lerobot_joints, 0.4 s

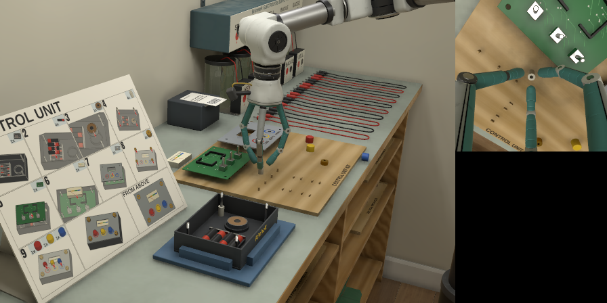R joints 75 37 -92 89 -102 79 -50, 516 -114 41, -1 0 -100, 23 -97 0, 25, tips 0 -19 200, 16 9 199, -16 9 199. Torso joints 458. Base. Camera 45 1179 616, 37 -85 -37, -91 -41 5
{"j1.pos": 74.8, "j2.pos": 37.1, "j3.pos": -91.7, "j4.pos": 89.1, "j5.pos": -102.4, "j6.pos": 79.3, "j7.pos": -49.9, "grip.pos": 14, "thumb_x.pos": 0.0, "thumb_y.pos": -18.7, "thumb_z.pos": 199.5, "index_x.pos": 16.3, "index_y.pos": 9.3, "index_z.pos": 199.2, "middle_x.pos": -16.4, "middle_y.pos": 9.4, "middle_z.pos": 199.3, "t1.pos": 457.9, "forward.pos": 0.0, "left.pos": 0.0, "turn_left.pos": 0.0}

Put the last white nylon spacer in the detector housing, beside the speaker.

{"j1.pos": 73.8, "j2.pos": 37.1, "j3.pos": -92.1, "j4.pos": 88.8, "j5.pos": -103.5, "j6.pos": 77.9, "j7.pos": -49.9, "grip.pos": 12, "thumb_x.pos": 0.0, "thumb_y.pos": -15.7, "thumb_z.pos": 199.5, "index_x.pos": 14.3, "index_y.pos": 8.3, "index_z.pos": 199.2, "middle_x.pos": -14.4, "middle_y.pos": 8.3, "middle_z.pos": 199.3, "t1.pos": 458.0, "forward.pos": 0.0, "left.pos": 0.1, "turn_left.pos": 0.0}
